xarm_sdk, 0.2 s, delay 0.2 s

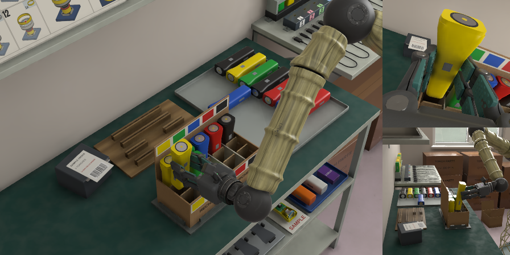R 883 15 1014, 84 -51 -21, -50 -86 7, 39. Base. Camera 600 983 2108, 19 -70 -69, -97 -26 -1
arm.set_servo_cartesian([883.2, 14.8, 1014.3, 161.2, -77.1, -11.9])
arm.set_gripper_position(297)
base.move(0.0, 0.0, 0.0)

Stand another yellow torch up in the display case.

arm.set_servo_cartesian([880.9, 13.5, 997.5, 161.0, -77.1, -11.7])
arm.set_gripper_position(253)
base.move(-0.1, 0.0, 0.0)
